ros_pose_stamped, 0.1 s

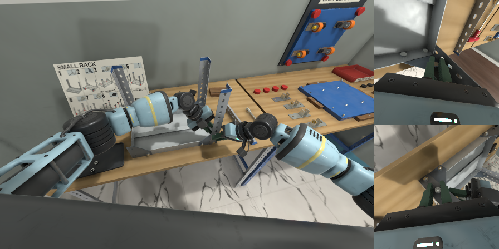R 512 -95 74, 27 61 -75, -23 80 56, 18. L 545 -80 79, -5 -65 -76, 24 -74 63, 12. Base. Head 5 49. Camera 142 6 576, 66 5 -75, 8 -100 0
right_pose: {position: {x: 0.5119, y: -0.0952, z: 0.0744}, orientation: {x: -0.068, y: 0.933, z: 0.313, w: 0.166}}
right_gripper: {position: 0.0180}
left_pose: {position: {x: 0.5446, y: -0.0805, z: 0.0794}, orientation: {x: 0.931, y: 0.102, z: -0.067, w: 0.343}}
left_gripper: {position: 0.0118}
base: {forward: 0.0000, left: 0.0000, turn_left: 0.000}
head: {pan: 0.081, tilt: 0.850}

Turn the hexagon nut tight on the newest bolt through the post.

right_pose: {position: {x: 0.5123, y: -0.0934, z: 0.0742}, orientation: {x: -0.118, y: 0.965, z: 0.114, w: 0.205}}
right_gripper: {position: 0.0275}
left_pose: {position: {x: 0.5446, y: -0.0798, z: 0.0799}, orientation: {x: 0.931, y: 0.102, z: -0.067, w: 0.344}}
left_gripper: {position: 0.0000}
base: {forward: 0.0001, left: -0.0001, turn_left: 0.000}
head: {pan: 0.082, tilt: 0.850}
